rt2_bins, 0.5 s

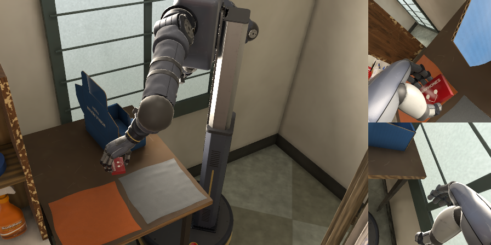R 175 -181 68, 2 -4 -100, 100 -1 2, 72, tips 15 3 124, 21 90 126, 4 90 126, -13 90 121, -28 92 108. L 229 367 115, 1 4 -100, -89 -45 -2, 44, tips 15 -16 124, 21 -75 125, 4 -75 125, -12 -75 121, -27 -71 109. Base. Camera -140 1302 1086, 11 -78 -61, -98 -19 7

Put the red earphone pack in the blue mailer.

0 128 128 128 128 128 128 62 128 128 128 128 128 128 128 128 128 128 128 128 128 128 128 83 50 129 129 127 116 176 128 128 128 128 128 128 128 128 128 128 128 128 128 128 128 128 128 128
